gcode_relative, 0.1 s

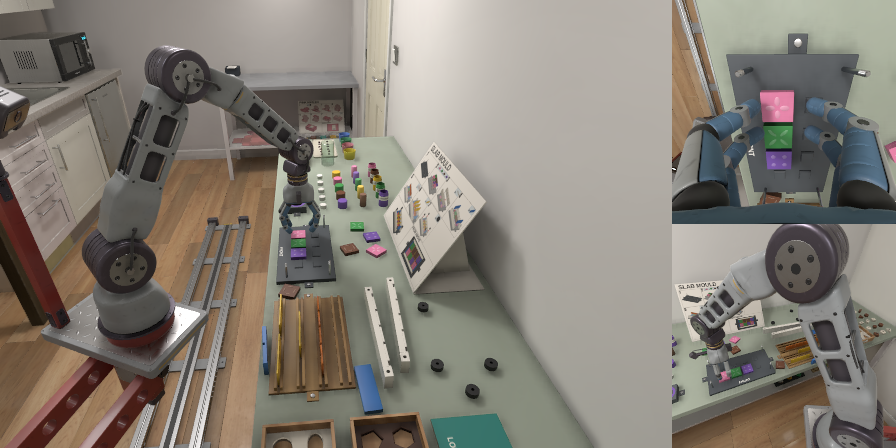R 770 -228 55, 0 0 -100, 46 -89 0, 50, tips 18 -33 146, 18 33 146, -18 33 146, -18 -33 146. Base. Camera -228 -739 708, 80 32 -50, 36 -93 -1

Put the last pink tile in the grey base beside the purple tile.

G91 G1 X1.5 Y-20.8 Z7.1 A0.0 B0.0 C3.1 S50.9
